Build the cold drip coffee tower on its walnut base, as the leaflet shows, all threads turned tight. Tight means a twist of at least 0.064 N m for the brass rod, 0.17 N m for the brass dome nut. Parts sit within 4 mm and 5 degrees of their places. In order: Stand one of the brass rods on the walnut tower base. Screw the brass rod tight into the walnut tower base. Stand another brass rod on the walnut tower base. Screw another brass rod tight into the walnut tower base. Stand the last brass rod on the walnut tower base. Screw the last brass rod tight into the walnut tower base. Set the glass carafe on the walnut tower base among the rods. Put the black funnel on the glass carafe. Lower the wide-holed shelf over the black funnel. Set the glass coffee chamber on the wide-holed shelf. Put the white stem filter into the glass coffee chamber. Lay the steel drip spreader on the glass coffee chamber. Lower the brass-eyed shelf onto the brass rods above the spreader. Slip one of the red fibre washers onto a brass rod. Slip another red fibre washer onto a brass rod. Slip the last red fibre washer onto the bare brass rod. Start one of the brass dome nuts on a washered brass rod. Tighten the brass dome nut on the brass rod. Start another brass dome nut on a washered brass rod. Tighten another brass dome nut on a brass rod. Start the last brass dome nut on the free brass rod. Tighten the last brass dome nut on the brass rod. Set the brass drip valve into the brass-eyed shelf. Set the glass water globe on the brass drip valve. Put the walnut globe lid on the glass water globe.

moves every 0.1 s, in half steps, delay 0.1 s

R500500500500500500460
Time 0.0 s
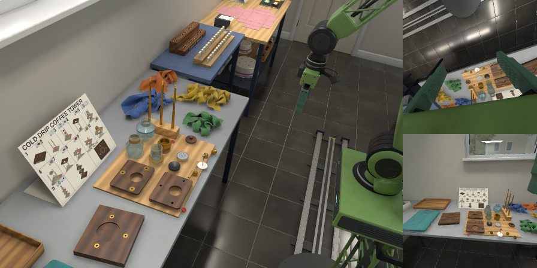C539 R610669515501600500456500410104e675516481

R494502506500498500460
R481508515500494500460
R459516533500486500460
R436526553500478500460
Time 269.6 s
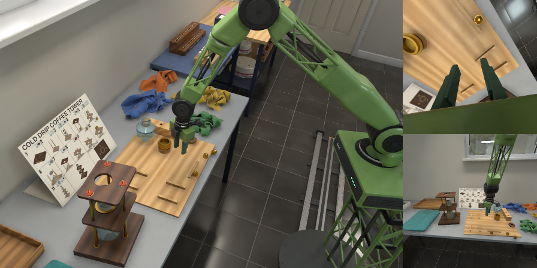C539 R508761541500600500568500427041e557592532

R578564582500480500500
R578564584502480500500
R576564584502480500500
R572562578500480500500
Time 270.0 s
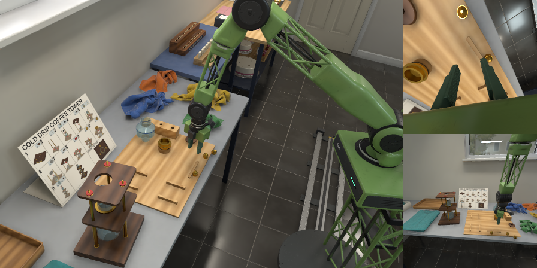C539 R524775559500600500579500438040e555599549

R567554571500482498500
R550540554500488498500
R530524532500492500500
R515512515
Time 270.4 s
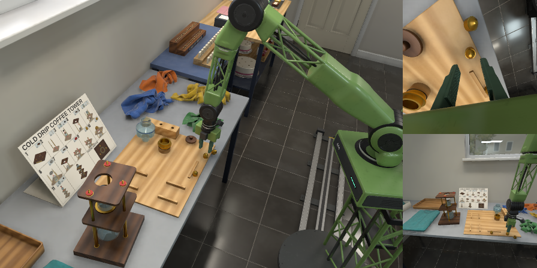C539 R537785573500600500585500448041e555607565

hold
hold
hold
R498510498
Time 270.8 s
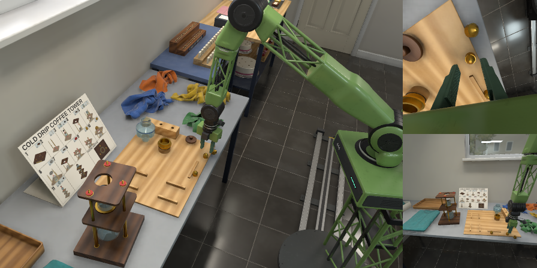C539 R538786574500600500586500449041e556609567

R498522496
R500536498
R500542500500498500500
R500538500
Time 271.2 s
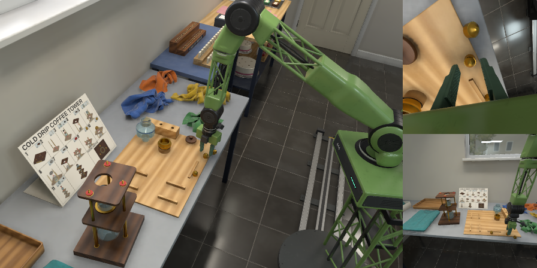C539 R538792573500600500586500449040e553613568

R500528500
R500516500
R500510500
R500504500
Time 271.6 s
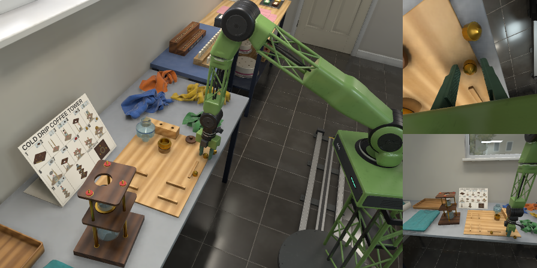C539 R538797573500600500586500449041e551619569

hold
R500500500500500500460
hold
hold
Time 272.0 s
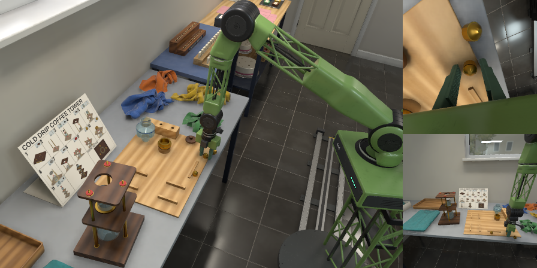C539 R538798573500600500586500449032e551619569

hold
hold
hold
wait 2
R500484500
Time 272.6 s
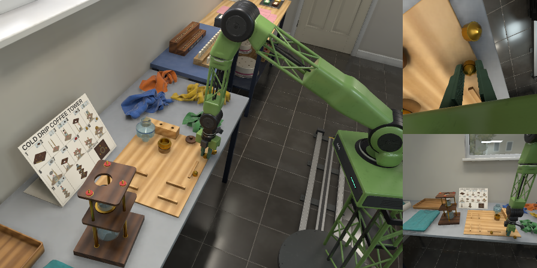C539 R538798573500600500586500449023e551619569

R500462500
R500432500
R500412500
R500400498
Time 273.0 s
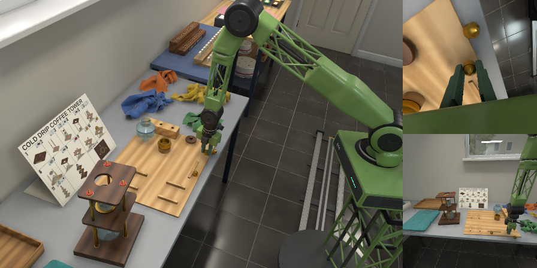C539 R538790573500600500586500449023e554612567

R498398496
R489400485500494500500
R478406470500486500500
R465420453500478498500
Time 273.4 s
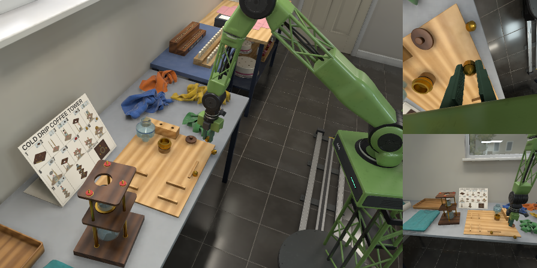C539 R537768572500600500587500451022e564592562

R452436438500472498500
R440448421500464500500
R433454409500458500500
R429458404500456500500
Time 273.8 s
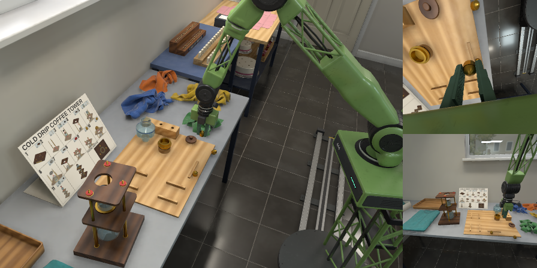C539 R527753559500600500595500470022e567582548

R427460404498456500500
R425458402498456500500
R425458402500454502500
R427458402500454502500
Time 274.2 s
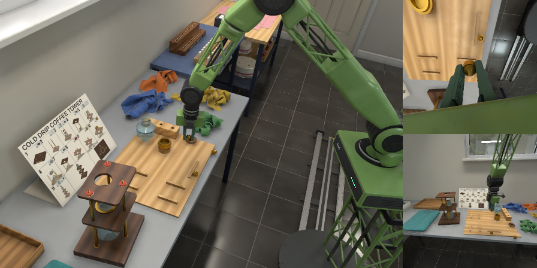C539 R511744538501600500600499503022e566579530

R427458402498456500500
R427458402498456500500
R427458402500454500500
R427458402500454502500
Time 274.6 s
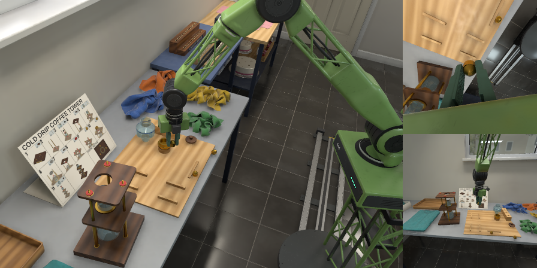C539 R495735516501600500593499537022e565579515

R425458402498456502500
R427460402498456500500
R427460402500456500500
R427460402500456502500
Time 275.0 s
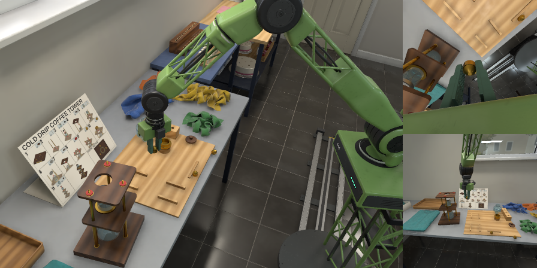C539 R481726498500600500578500563022e563582501

R427458402500454502500
R427458404500454500500
R425460402498456500500
R425458402498456502500
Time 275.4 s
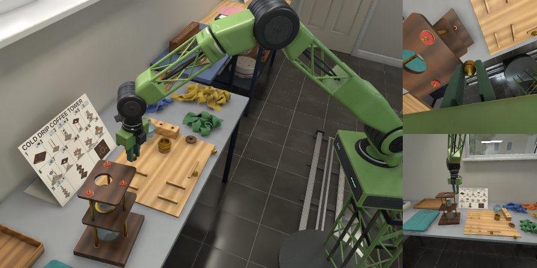C539 R466717476500600501551499586022e559589489

R427460404500454502500
R427462402500454500500
R427468404498456500500
R438486419498464502500
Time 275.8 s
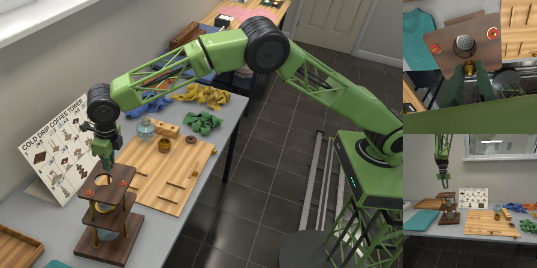C539 R448707452501600501515499599022e552603477

R454506438500472502500
R474524468500484500500
R491532489
R498520500
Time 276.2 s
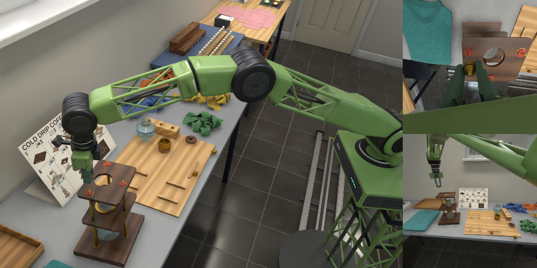C539 R437707438501600501494499600022e546619469

R500506500
hold
hold
R500510502
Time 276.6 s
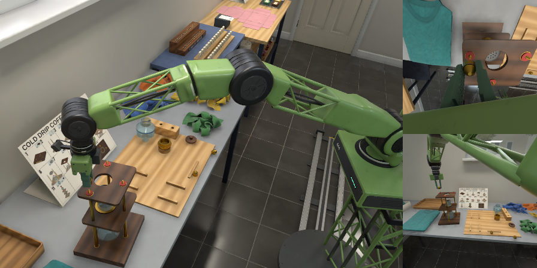C539 R437710438501600500494500600022e545621469

R500524502
R500536500
R500538500
R498532500
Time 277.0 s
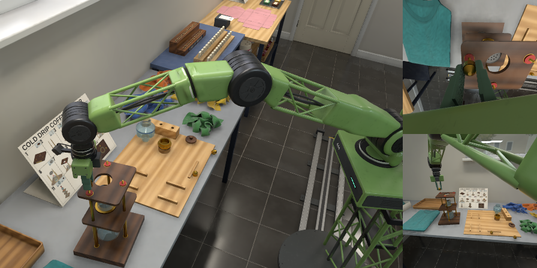C539 R437715439501600500494500600022e545622469

R500522502
R500512500
R500506500
hold
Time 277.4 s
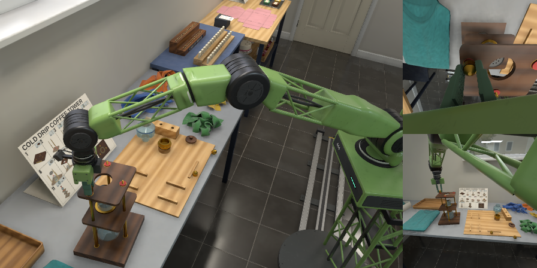C539 R437720439501600500494500600022e544625469

hold
R500500500500534500500
R500500500500568502500
R500500500502580500500
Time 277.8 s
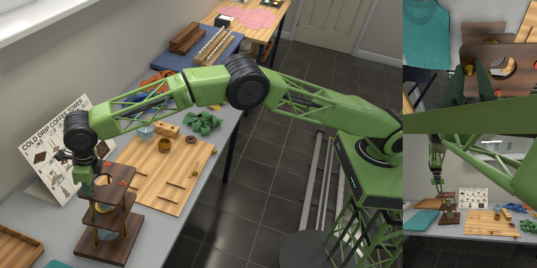C539 R437720438501600500504500600022e544625469

R500500500502582500500
R500500500500582500500
R500500502500582500500
R500500502502582500500
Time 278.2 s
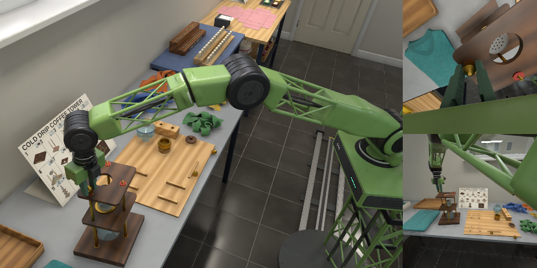C539 R437720438500600500554500584022e544625469

R500500500500580500500
R500500500500580500500
R500500502502582500500
R500500502502582500500
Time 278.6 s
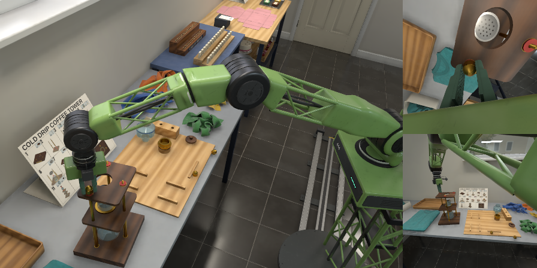C539 R437721438500600500595500531022e544625469

R500500502500582500500
R500500502500582500500
R502500502502582500500
R502500500502582500500
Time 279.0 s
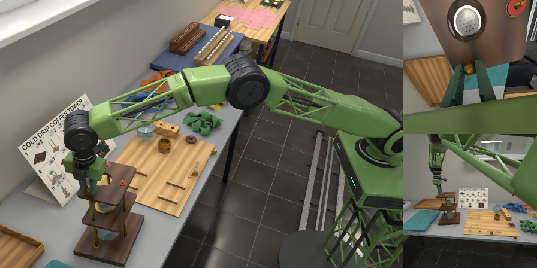C539 R437721438500600500595500469022e544625469

R502500500500580500500
R502500502500580500500
R502500502500582500500
R502500502500582500500
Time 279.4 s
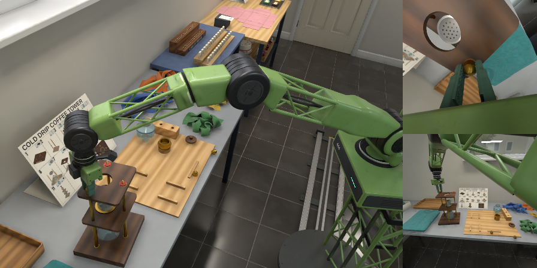C539 R437721438500600500566500425022e544624469

R502500500500582500500
R502500500500582500500
R502500500500582500500
R502500502500582500500
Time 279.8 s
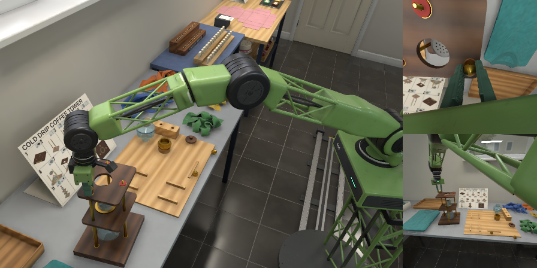C539 R437721438500600500503500400022e544624469

R502500502500580500500
R502500500502580500500
R502500500500582500500
R502500500500582500500
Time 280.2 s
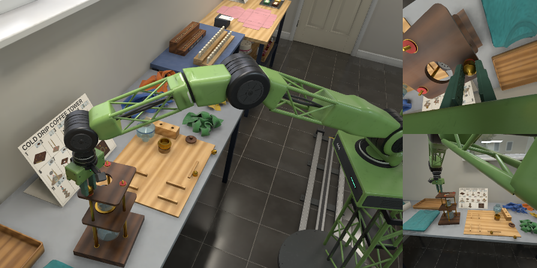C539 R437721439500600500445500417022e544624468

R502500500500582500500
R502500500500582500500
R502500500500582500500
R502500500500580500500
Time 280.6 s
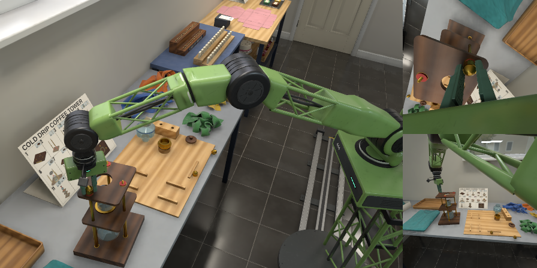C539 R437721439500600500407500464022e544624469

R500500500500580500500
R500500500500582500500
R500500500500582500500
R500500500500582500500
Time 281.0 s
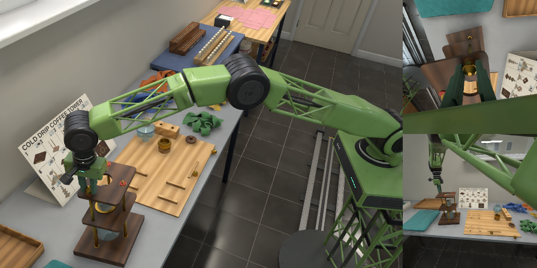C539 R437721439500600500403500525022e544624469

R500500500500582500500
R500500500500580500500
R500500500500576500500
R500500500500548500500
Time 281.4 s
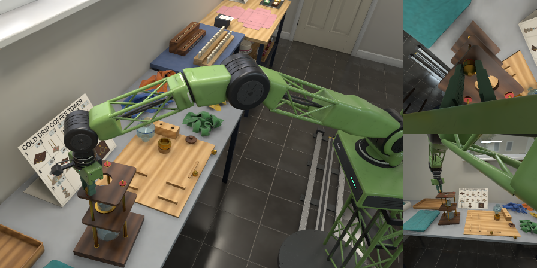C539 R437721439500600500435500576022e544625469

hold
hold
R500500500500500500500
R500500500500500500510
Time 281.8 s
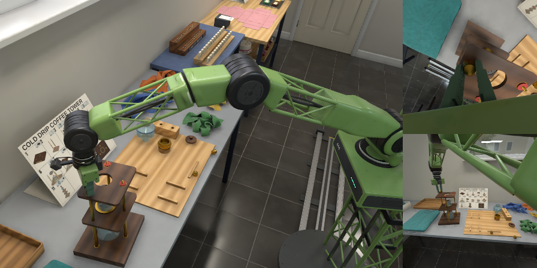C539 R437721439500600500453500588022e544625469

hold
hold
hold
R500500500500494500500
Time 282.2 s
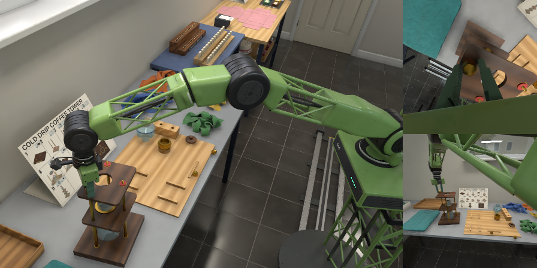C539 R437721439500600500453500588032e544625469

R500500500500466500500
R500500500500436500500
R500500500500422500500
R500500500500420500500
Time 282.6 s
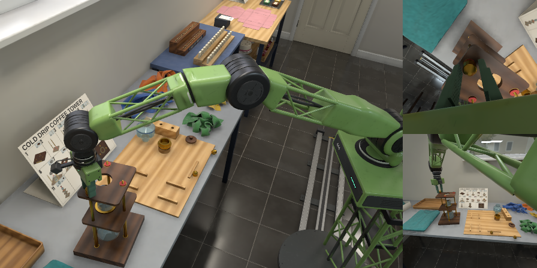C539 R437721439500600500438500578032e544625469

R500500500500420500500
R500500500500420500500
R500500500500420500500
R500500500500420500500
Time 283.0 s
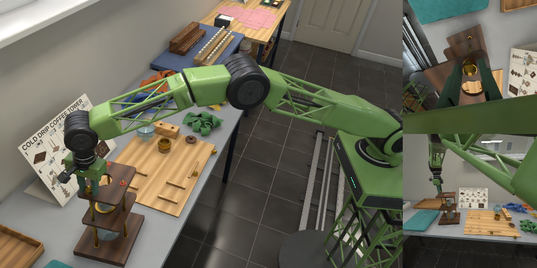C539 R437721439500600500404500529032e544624468

R500500500500418500500
R500500500500418500500
R500500500500420500500
R500500500500420498500
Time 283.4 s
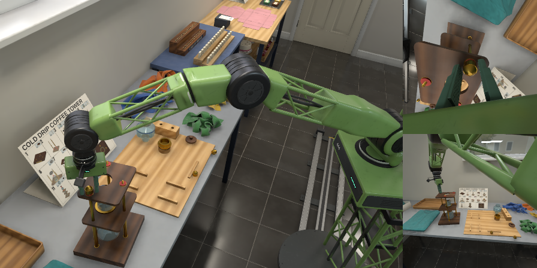C539 R437721439500600500408500462032e544624469

R500500500500420498500
R500502500500420500500
R500500500500420500500
R500498500500418500500
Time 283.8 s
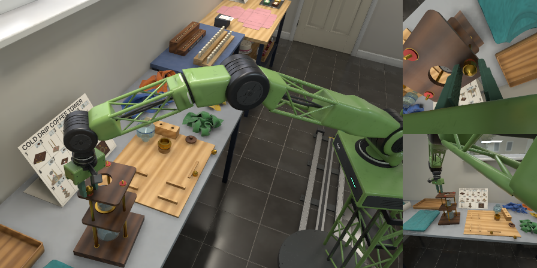C539 R437721439500600500446501416032e544625468

R500502500500418500500
R502500500500420500500
R500500500500420500500
R498500500500420500500
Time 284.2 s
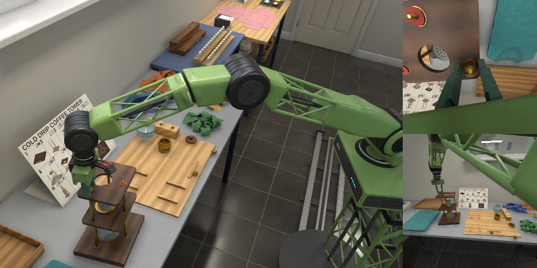C539 R437721439500600501504501400032e544624468

R500500500500420500500
R500500500500420500500
R500500500500418500500
R500500500500418498500
